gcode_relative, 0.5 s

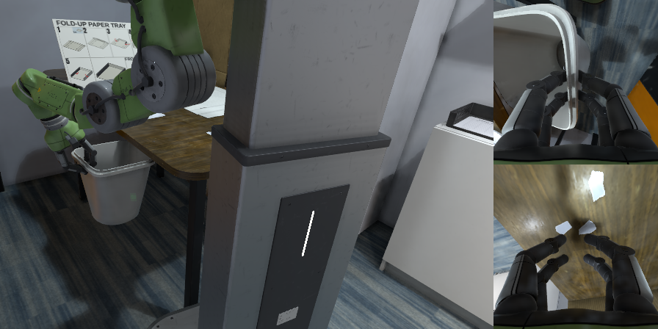R 445 -308 793, -1 -13 -99, 100 -2 -1, 25, tips 19 -21 146, 18 21 147, -18 20 147, -18 -20 147. L 451 299 694, 9 -33 -94, -25 91 -34, 0, tips 18 4 145, 18 -9 146, -18 -7 146, -18 5 146. Base. Camera -500 335 1182, 76 -47 -44, -47 -88 12

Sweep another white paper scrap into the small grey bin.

T1 G91 G1 X-2.0 Y4.3 Z-26.7 A0.2 B-0.2 C-8.0 S25.9
